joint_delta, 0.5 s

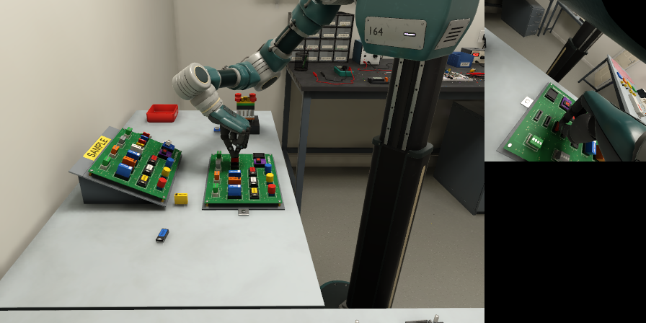R joints 2 44 -8 106 78 -115 -112, 308 -262 52, 0 1 -100, -76 65 0, 0, tips 14 42 124, 17 49 125, 7 45 63, -10 43 56, -22 42 51. Torso joints 826. Base. Camera 876 420 456, -59 -68 -44, -76 65 1

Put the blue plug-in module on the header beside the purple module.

R377628587532625627563525t501477501i498525500m500498511r500497510l501498508 T499 B500500500
